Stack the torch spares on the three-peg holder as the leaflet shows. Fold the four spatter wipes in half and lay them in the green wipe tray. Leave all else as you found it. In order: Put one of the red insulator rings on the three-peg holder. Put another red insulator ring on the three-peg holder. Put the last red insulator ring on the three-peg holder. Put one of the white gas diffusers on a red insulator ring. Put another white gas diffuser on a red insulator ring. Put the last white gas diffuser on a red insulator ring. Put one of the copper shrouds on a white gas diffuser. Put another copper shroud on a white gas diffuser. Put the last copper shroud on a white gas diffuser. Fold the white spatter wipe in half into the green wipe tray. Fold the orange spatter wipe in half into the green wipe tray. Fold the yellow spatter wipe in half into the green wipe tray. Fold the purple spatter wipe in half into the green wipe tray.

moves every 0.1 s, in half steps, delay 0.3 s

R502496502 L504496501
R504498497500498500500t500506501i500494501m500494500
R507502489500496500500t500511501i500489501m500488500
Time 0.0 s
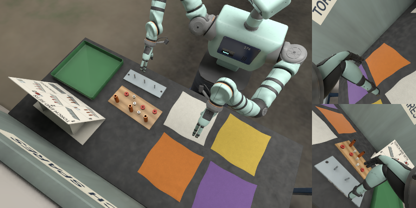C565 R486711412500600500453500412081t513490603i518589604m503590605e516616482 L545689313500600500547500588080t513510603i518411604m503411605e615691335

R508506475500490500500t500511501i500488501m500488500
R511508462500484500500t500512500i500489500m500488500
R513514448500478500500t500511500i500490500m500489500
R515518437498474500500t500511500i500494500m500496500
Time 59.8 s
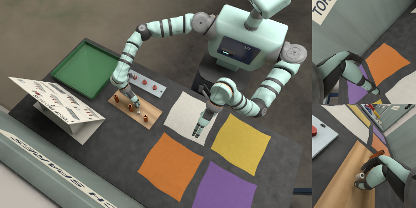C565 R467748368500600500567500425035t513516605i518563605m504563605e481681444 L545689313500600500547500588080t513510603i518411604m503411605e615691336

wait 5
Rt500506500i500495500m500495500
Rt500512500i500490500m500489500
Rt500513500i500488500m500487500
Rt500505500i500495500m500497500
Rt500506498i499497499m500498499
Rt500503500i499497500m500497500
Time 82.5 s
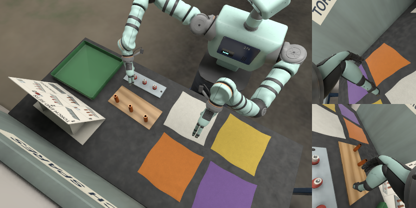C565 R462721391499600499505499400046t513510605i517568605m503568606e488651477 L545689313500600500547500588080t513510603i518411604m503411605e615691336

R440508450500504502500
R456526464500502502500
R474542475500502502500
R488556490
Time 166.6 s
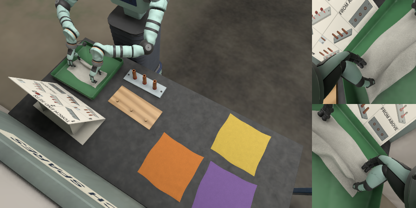C565 R364750444506599512450513414045t513510605i518568605m503568605e342707528 L403750415506599511550487586044t513489604i518432605m503432605e484715448

R500500500 L502500500
R497500494 L499500496m500499501
R494500487i500501501 L497500490
R491500481 L494500485i499498500
R488500475 L492500483m500497501
R488500473m499502500 L491502481
R488500473i500503500 L493502481i500498500
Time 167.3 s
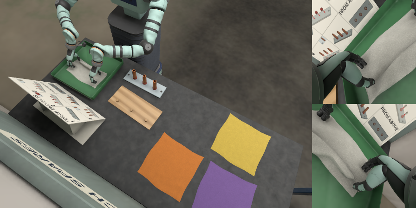C565 R363750443506599512450513414045t513510605i518567605m504567605e343707527 L403750414506599511550487585043t513489604i518433605m503433605e483714448

R486500474 L493500481
R486500474i501503500m500502501 L491500481m500496501
R486500474i501504500 L489502481
R488500475 L491502481
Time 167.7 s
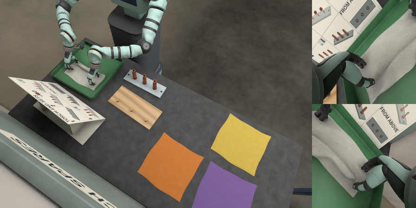C565 R360750437506599512450513414045t513510605i517566606m503568605e344705523 L400750410507599511550487585044t513489604i517433605m503433605e480712447

R491500479 L494500485i501499500m501495501
R492500483 L496502488
R495500491 L499502492i501499500
R497500496i500502500 L500502498
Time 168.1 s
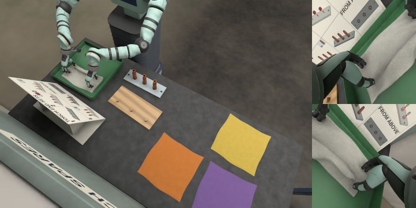C565 R357750431506599512450513414046t513510605i518568605m503568605e347704519 L398750405507599511550487585044t513489604i517432605m503433605e477709447

Lm500495501
Li500499500m499495501
hold
R502498502t500497500i500505500m500505501 L502500502t500503500i500497500m499493500
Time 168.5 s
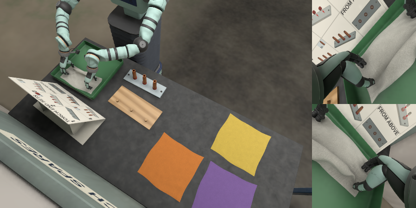C565 R356750429506599512450513414046t513510605i518569605m503568605e348703517 L397750403507599511550487586045t513489604i518432605m504432605e475708446

R500488502t500492500i500512499m500512500 L502488502t500508500i500490500m499486500
R498472502498500500500t500486500i500519498m500519499 L505472503498500500500t500514500i500483499m500479499
R499450506494500503500i500512500 L509450505496500503500t500513500i500487500e514488488
R501430510492500503500i500504500m500506499 L513430508495500505500i500494500m500495500
R506422513492500503500m500499500 L516422510493500505500m500503500
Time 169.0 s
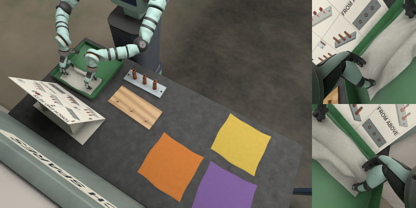C565 R355749429506599512450513414053t513508605i518573605m503572606e348703517 L397749403507599511550487586051t513492605i518428605m503427605e475708446

R510424513493500505500 L518424510491500505500
R512426512493500505500 L520426509493500505500
R514430510493500505500 L519430507492500503500
R513446508494500503500m500499500 L515446506494500503500
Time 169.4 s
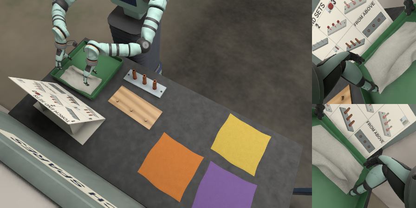C565 R355736430504600506450508414076t513496605i518584605m503585605e343699519 L399736404504600507550492586077t513504605i518416605m503414605e480706443

R509464507496502503500 L511462507496500503500
R505480505 L507480505
hold
hold
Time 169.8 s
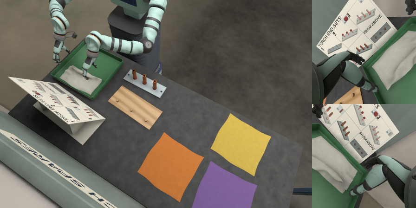C565 R358721432500600500449501414075t513496605i518583605m503584605e341694520 L403721406500600501551500586076t513505604i518416605m503416605e483704441

hold
B500501500
B501506500
B502512500
B503518500
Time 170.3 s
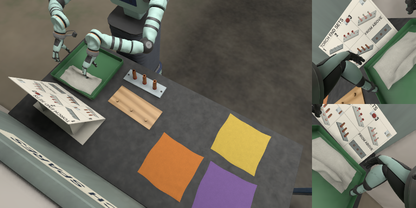C565 R358720432500600500449500414075t513496605i518583605m503583605e340693520 L403720406500600500551500586076t513505604i518416605m503416605e483703441

B505525500
B506531500
B507536500
B507542500
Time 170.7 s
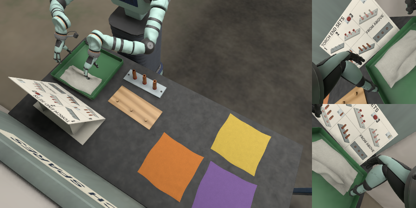C565 R361720430500600500449500414075t513496605i518583605m503583605e344693517 L407720403500600500551500586076t513505604i518416605m503416605e487703438

R502496502 B508547500
B509551500
B510555500
B511559500
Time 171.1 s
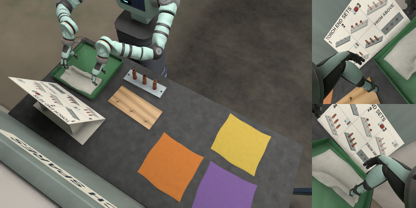C565 R374720419500600500449500414075t513496605i518583605m503583605e357693506 L419720393500600500551500586076t513505604i518416605m503416605e500703428

B511562500
B512565500
B512567500
B512569500
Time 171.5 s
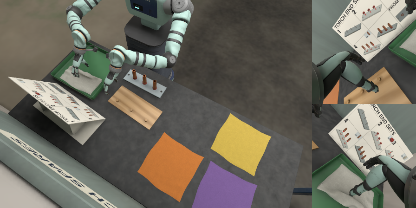C565 R393720404500600500449500414075t513496605i518583605m503583605e376693491 L439720377500600500551500586076t513505604i518416605m503416605e519703412

B513570500
B513570500
B512570500
B512569499
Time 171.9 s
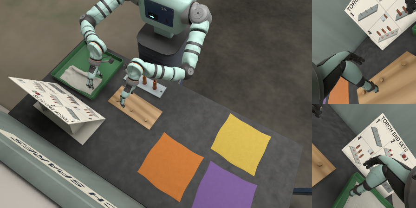C565 R417720385500600500449500414075t513496605i518583605m503583605e400693472 L462720358500600500551500586076t513505604i518416605m503416605e543703393

B513568499
B512566500
B511564500
B511561500
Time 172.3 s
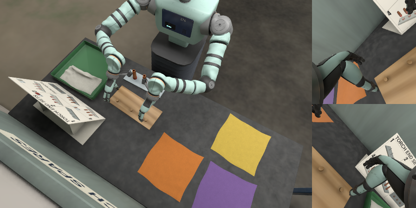C565 R442720365500600500449500414075t513496605i518583605m503583605e425693453 L487720338500600500551500586076t513505604i518416605m503416605e567703373

B511557500
B510553500
B509549500
B508545500
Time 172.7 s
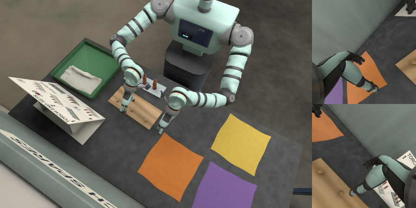C565 R465720347500600500449500414075t513496605i518583605m503583605e447693434 L510720320500600500551500586076t513505604i518416605m503416605e590703355

B507539500
B506534500
B504528500
B503522500
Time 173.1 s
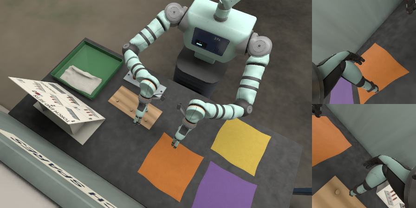C565 R482720332500600500449500414075t513496605i518583605m503583605e465693420 L527720306500600500551500586076t513505604i518416605m503416605e607703341

B503515500
B502509500
hold
hold
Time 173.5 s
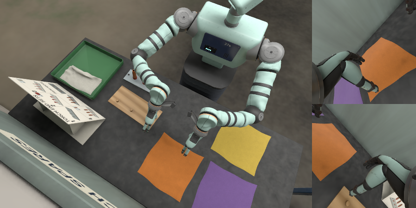C565 R493720324500600500449500414075t513496605i518583605m503583605e475693412 L538720298499600500551500586076t513505604i518416605m503416605e618703333

hold
hold
hold
hold
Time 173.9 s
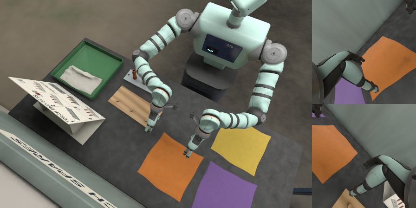C565 R494720323500600500449500414075t513496605i518583605m503583605e477693411 L539720296500600500551500586076t513505604i518416605m503416605e619703331

hold
hold
hold
hold
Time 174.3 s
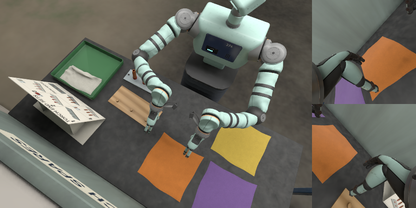C565 R494720323500600500449500414075t513496605i518583605m503583605e477693411 L539720297500600500551500586076t513505604i518416605m503416605e619703331

hold
R502500498 L503500495
R503506492 L503506490
R503514481 L503514479
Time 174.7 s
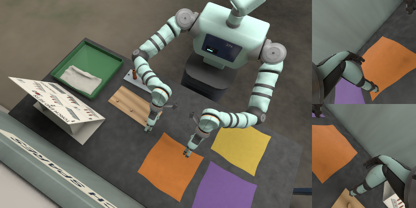C565 R494720323500600500449500414075t513496605i518583605m503583605e477693411 L539720297500600500551500586076t513505604i518416605m503416605e619703331

R504520473498502500500 L504520471498502500500
R505526465 L505526461498504500500
R504530459498502500500 L505530453
R506534455498504500500 L505532451498502502500
